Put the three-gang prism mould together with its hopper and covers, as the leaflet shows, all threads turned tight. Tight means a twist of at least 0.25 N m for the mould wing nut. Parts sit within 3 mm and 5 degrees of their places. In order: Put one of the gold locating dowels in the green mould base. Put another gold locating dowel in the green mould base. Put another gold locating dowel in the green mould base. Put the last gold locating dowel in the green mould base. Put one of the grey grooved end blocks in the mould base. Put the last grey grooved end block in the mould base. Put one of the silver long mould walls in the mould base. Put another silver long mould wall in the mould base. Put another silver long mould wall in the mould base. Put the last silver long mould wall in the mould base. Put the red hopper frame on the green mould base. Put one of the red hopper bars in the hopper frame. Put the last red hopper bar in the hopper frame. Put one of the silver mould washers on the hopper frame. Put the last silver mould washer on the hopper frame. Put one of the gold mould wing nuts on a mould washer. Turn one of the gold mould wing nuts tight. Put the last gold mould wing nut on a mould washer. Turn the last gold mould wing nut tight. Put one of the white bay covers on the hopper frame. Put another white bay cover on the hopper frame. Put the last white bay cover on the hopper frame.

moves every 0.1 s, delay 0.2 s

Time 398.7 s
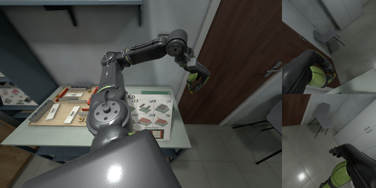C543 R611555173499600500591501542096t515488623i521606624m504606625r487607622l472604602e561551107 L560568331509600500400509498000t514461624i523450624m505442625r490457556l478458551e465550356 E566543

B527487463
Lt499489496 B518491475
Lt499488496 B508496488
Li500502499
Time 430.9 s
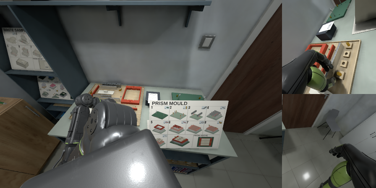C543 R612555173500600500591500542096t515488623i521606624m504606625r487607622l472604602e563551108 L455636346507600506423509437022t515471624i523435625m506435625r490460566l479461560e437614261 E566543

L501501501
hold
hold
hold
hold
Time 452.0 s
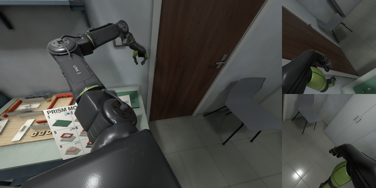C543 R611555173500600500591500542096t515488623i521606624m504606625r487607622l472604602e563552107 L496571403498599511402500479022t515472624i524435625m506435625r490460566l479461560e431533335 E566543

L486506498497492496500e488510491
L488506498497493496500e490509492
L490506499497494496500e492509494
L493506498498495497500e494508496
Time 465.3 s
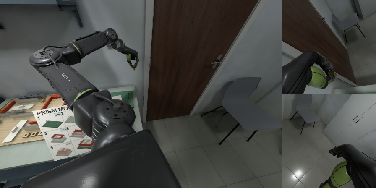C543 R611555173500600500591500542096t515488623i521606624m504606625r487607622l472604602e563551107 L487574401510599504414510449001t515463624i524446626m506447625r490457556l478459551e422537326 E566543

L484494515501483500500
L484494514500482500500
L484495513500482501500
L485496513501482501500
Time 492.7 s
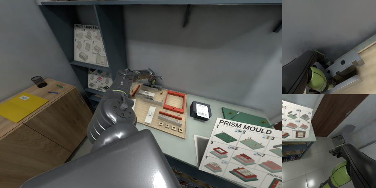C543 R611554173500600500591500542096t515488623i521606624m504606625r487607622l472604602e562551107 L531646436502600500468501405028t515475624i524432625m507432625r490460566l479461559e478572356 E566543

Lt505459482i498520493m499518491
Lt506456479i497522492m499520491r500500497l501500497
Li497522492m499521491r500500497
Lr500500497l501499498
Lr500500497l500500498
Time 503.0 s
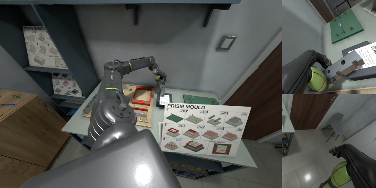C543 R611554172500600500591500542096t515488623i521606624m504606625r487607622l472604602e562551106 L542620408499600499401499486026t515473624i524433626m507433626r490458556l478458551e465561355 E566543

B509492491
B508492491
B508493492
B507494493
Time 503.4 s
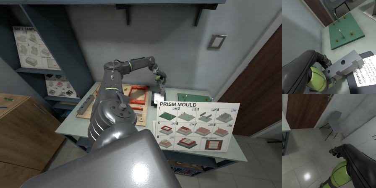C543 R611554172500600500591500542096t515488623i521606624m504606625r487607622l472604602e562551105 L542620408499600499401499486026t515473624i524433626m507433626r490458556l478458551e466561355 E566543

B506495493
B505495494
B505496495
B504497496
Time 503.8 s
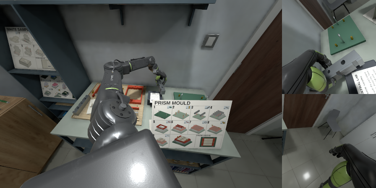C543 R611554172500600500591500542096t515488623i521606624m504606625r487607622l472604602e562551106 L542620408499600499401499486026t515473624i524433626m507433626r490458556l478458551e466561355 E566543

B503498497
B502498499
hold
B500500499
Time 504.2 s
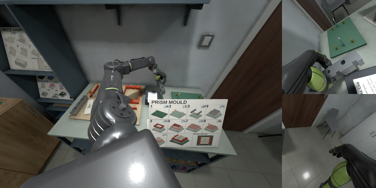C543 R611554172500600500591500542096t515488623i521606624m504606625r487607622l472604602e562551106 L542620408499600499401499486026t515473624i524433626m507433626r490458556l478458551e465561355 E566543

B501500499
B502499498
B504499497
B505498496
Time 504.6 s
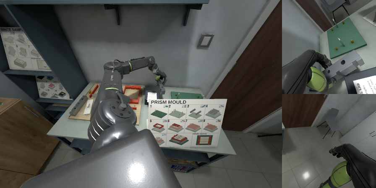C543 R611554172500600500591500542096t515488623i521606624m504606625r487607622l472604602e562551106 L542620408499600499401499486026t515473624i524433626m507433626r490458556l478458551e466561355 E566543

B506498496
B506498495
B508497494
B509497493
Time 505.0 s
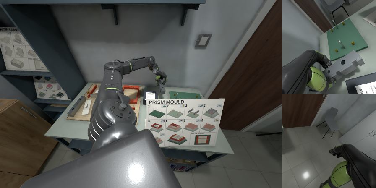C543 R611554172500600500591500542096t515488623i521606624m504606625r487607622l472604602e562551106 L542620408499600499401499486026t515473624i524433626m507433626r490458556l478458551e466561355 E566543

B510497492
B510496491
B511495491
B512496491
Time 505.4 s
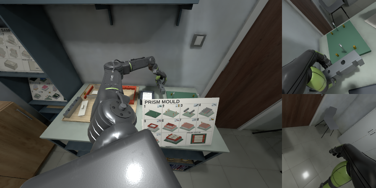C543 R611554172500600500591500542096t515488623i521606624m504606625r487607622l472604602e562551106 L542620408499600499401499486026t515473624i524433626m507433626r490458556l478458551e466561355 E566543

B513496490
B514495489
B514495489
B514495489
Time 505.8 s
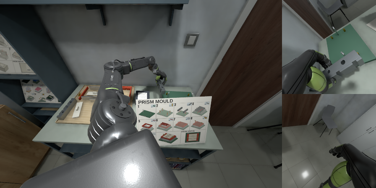C543 R611554172500600500591500542096t515488623i521606624m504606625r487607622l472604602e562551106 L542620408500600499401499486026t515473624i524433626m507433626r490458556l478458551e466561355 E566543

B515494488
B516494487
B516495487
B515495488
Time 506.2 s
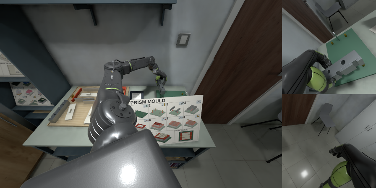C543 R611554172500600500591500542096t515488623i521606624m504606625r487607622l472604602e562551106 L542620408500600499401499486026t515473624i524433626m507433626r490458556l478458551e467561355 E566543

B515494488
B516494488
B516494487
B515494488
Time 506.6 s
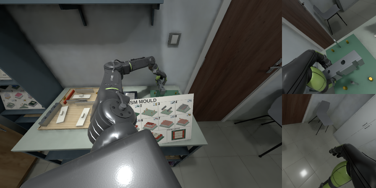C543 R611554172500600500591500542096t515488623i521606624m504606625r487607622l472604602e562551106 L542620408499600499401499486026t515473624i524433626m507433626r490458556l478458551e467561355 E566543

B515495488
B515495488
B515495488
B514495489
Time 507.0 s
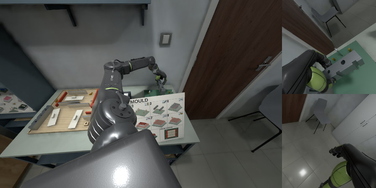C543 R611554172500600500591500542096t515488623i521606624m504606625r487607622l472604602e562551106 L542620408499600499401499486026t515473624i524433626m507433626r490458556l478458551e467561355 E566543

B513495490
B512495490
B512496491
B511497491
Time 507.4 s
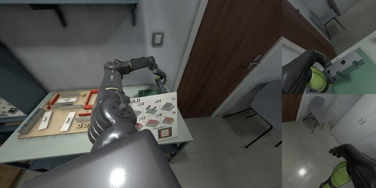C543 R611554172500600500591500542096t515488623i521606624m504606625r487607622l472604602e562551106 L542620408499600499401499486026t515473624i524433626m507433626r490458556l478458551e465561355 E566543

B510497492
B509496493
B508497494
B507498494
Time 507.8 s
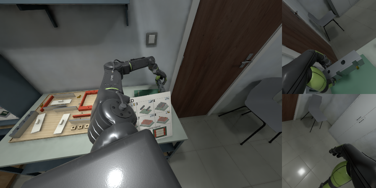C543 R611554172500600500591500542096t515488623i521606624m504606625r487607622l472604602e562551106 L542620408499600499401499486026t515473624i524433626m507433626r490458556l478458551e465561355 E566543

B507498495
B506498496
B504498497
B502499497
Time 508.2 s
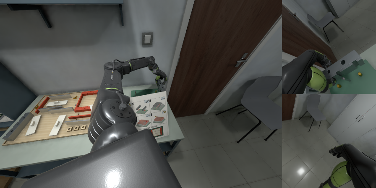C543 R611554172500600500591500542096t515488623i521606624m504606625r487607622l472604602e562551106 L542620408499600499401499486026t515473624i524433626m507433626r490458556l478458551e465561355 E566543

B501499498
hold
hold
hold
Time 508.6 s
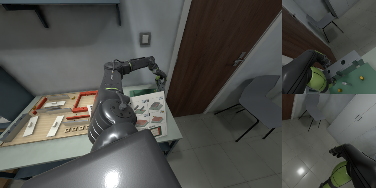C543 R611554172500600500591500542096t515488623i521606624m504606625r487607622l472604602e562551106 L542620408500600499401499486026t515473624i524433626m507433626r490458556l478458551e465561355 E566543

hold
L497493497
L492492495500500499500
L487492493
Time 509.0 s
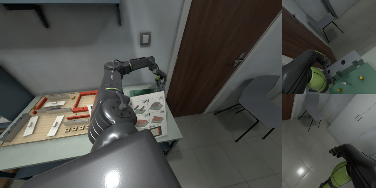C543 R611554172500600500591500542096t515488623i521606624m504606625r487607622l472604602e562551106 L542620408500600499401499486026t515473624i524433626m507433626r490458556l478458551e465561355 E566543

L484492491500500498500
L486494492
L490494494500500499500
L495495496
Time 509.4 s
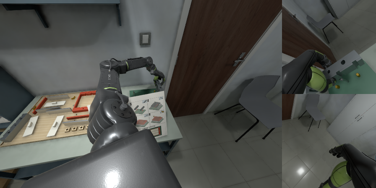C543 R611554172500600500591500542096t515488623i521606624m504606625r487607622l472604602e562551106 L536620406501600499401501486026t515473624i524433626m507433626r490458556l478458551e459557353 E566543

L497496497
L499495498
L499493498500500499500
hold
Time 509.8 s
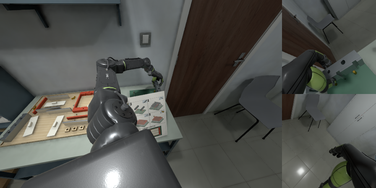C543 R611554172500600500591500542096t515488623i521606624m504606625r487607622l472604602e562551106 L534621405502600498401501486026t515473624i524433626m507433626r490458556l478458551e458557353 E566543

hold
hold
L499493498
L499494498
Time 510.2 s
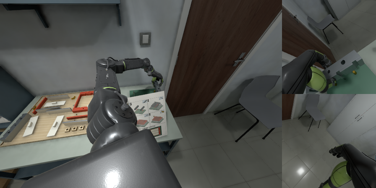C543 R611554172500600500591500542096t515488623i521606624m504606625r487607622l472604602e562551106 L534621405502600498401502486026t515473624i524433626m507433626r490458556l478458551e457557353 E566543

L499496498
L499497498
L499498498
L500498498
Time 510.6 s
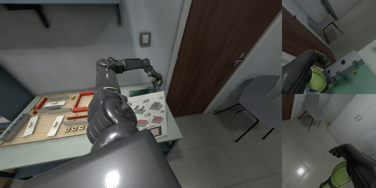C543 R611554172500600500591500542096t515488623i521606624m504606625r487607622l472604602e562551106 L534623405502600498401502486026t515473624i524433626m507433626r490458556l478458551e458557353 E566543

L500498498
L500498498
L499498498
L499498498
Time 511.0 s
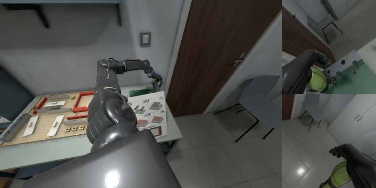C543 R611554172500600500591500542096t515488623i521606624m504606625r487607622l472604602e562551106 L534625405502600498401502486026t515473624i524433626m507433626r490458556l478458551e458558353 E566543

L499497498
L500498498
L500498498
L499498498
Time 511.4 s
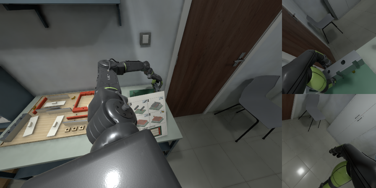C543 R611554172500600500591500542096t515488623i521606624m504606625r487607622l472604602e562551106 L535628405502600498401502486026t515473624i524433626m507433626r490458556l478458551e459558353 E566543

L499497499
L499498498
L499498498
L499498498
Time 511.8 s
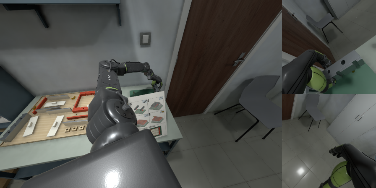C543 R611554172500600500591500542096t515488623i521606624m504606625r487607622l472604602e562551106 L534630405503600498401502486026t515473624i524433626m507433626r490458556l478458551e459559353 E566543

L500497498
L500498498
L499498498
L499498498
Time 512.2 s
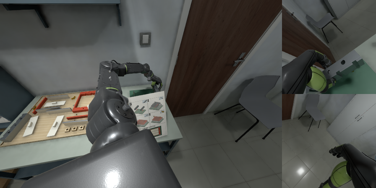C543 R611554172500600500591500542096t515488623i521606624m504606625r487607622l472604602e562551106 L535632405503600498401502486026t515473624i524433626m507433626r490458556l478458551e460560354 E566543

L499498498
L499498498
L499498499
L499497498
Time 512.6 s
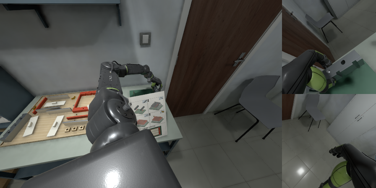C543 R611554172500600500591500542096t515488623i521606624m504606625r487607622l472604602e562551106 L534635405502600498401502486026t515473624i524433626m507433626r490458556l478458551e461561354 E566543

L499497498
L500498498
L500498498
L499498498
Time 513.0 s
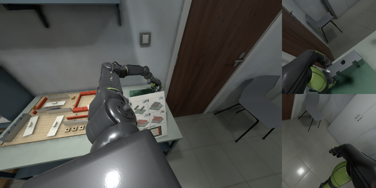C543 R611554172500600500591500542096t515488623i521606624m504606625r487607622l472604602e562551106 L534637405502600498401502486026t515473624i524433626m507433626r490458556l478458551e461562354 E566543

L499498498
L499498498
L499498499
L499498499
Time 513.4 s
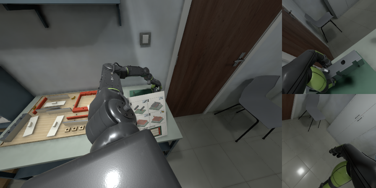C543 R611554172500600500591500542096t515488623i521606624m504606625r487607622l472604602e562551106 L534640405502600498401502486026t515473624i524433626m507433626r490458556l478458551e462563354 E566543

L500498498
L500498498
L499498498
L499497498
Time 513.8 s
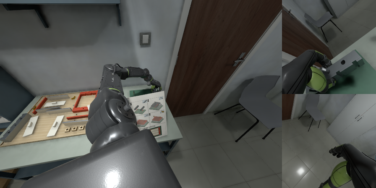C543 R611554172500600500591500542096t515488623i521606624m504606625r487607622l472604602e562551106 L534642405502600498401502486026t515473624i524433626m507433626r490458556l478458551e463565354 E566543

L499497498
L499498498
L499499498
L499501498
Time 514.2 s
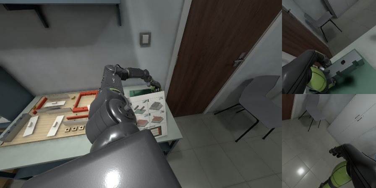C543 R611554172500600500591500542096t515488623i521606624m504606625r487607622l472604602e562551107 L535643405503600499401503486026t515473624i524433626m507433626r490458556l478458551e463565354 E566543

hold
L500494499
hold
hold
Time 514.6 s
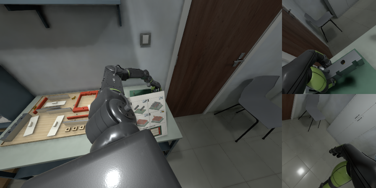C543 R611554173500600500591500542096t515488623i521606624m504606625r487607622l472604602e562551107 L535643406502600499401502486026t515473624i524433626m507433626r490458556l478458551e464566355 E566543

hold
hold
hold
L500493498
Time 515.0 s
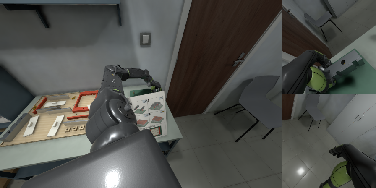C543 R611554173500600500591500542096t515488623i521606624m504606625r487607622l472604602e562551107 L535643405502600498401502486026t515473624i524433626m507433626r490458556l478458551e464566354 E566543

hold
hold
hold
hold
hold
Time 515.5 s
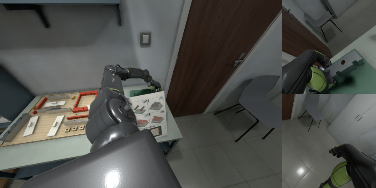C543 R611554172500600500591500542096t515488623i521606624m504606625r487607622l472604602e562551106 L534643405502600498401502486026t515473624i524433626m507433626r490458556l478458551e463565354 E566543

L499493498
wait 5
L500498498t504461483i497521493m499519491r500499500
Lt502481494i499510497m499509496
Lt500501500i500499500m500499500r500501500
Lt500502500i500497500m500498500r500501500
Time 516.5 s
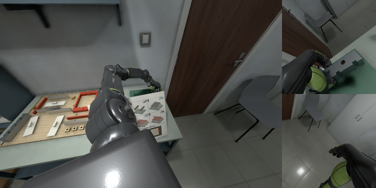C543 R611554172500600500591500542096t515488623i521606624m504606625r487607622l472604602e562551107 L535643405503600499401503486027t515474624i523432626m506432626r490457556l478458551e463566354 E566543

Lt500504500i500496500m500496500
Lt500509500i500490500m500490500r500501502l500501501
Li500494500m500493500r500501506l501502505
Lt500504500m500497500r500501505l500502504
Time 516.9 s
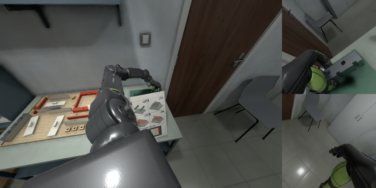C543 R611554173500600500591500542096t515488623i521606624m504606625r487607622l472604602e563551107 L535643405503600499401503486038t515479624i523427626m506427626r490459556l478458551e464566355 E566543

L499499499l501501505
L499496499t500498500r500500502l501501504
L499491500r500500502l501501504
L499483500r500500502l500500502
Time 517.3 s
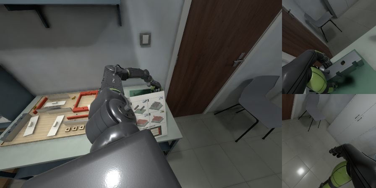C543 R611554173500600500591500542096t515488623i521606624m504606625r487607622l472604602e562551107 L535642405503600498401502486044t515483624i523424626m506424626r490460562l479461558e463565355 E566543

L500477500r500500502l500500501
L500467499r500500502
L498456499500499500500r500500502
L492454498500494500500
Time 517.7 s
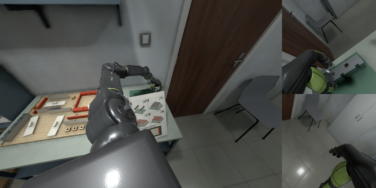C543 R611554173500600500591500542096t515488623i521606624m504606625r487607622l472604602e562551107 L535633405503600499401502486044t515482624i523424626m506424626r490460565l478461559e460561354 E566543

L483461497500487500500
L478474496500483500500
L476486496500481500500
L476493496500481500500
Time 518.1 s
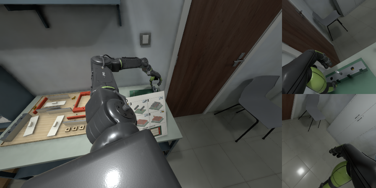C543 R611554173500600500591500542096t515488623i521606624m504606625r487607622l472604602e563551107 L528617405503600499405502470044t515482624i523424626m506424626r490460566l479461559e450550351 E566543

L477495496500481500500
L477496496500481500500
L477496496500481501500e489477488
L477495496500481501500e492475488
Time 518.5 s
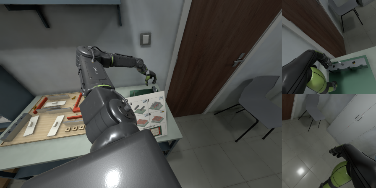C543 R611554173500600500591500542096t515488623i521606624m504606625r487607622l472604602e563551107 L518615403503600500418502443044t515482624i523424626m506424626r490460566l479461559e443538346 E566543

L477495497500481500500
L477495496500481500500
L477496496500481500500
L477495497500481500500
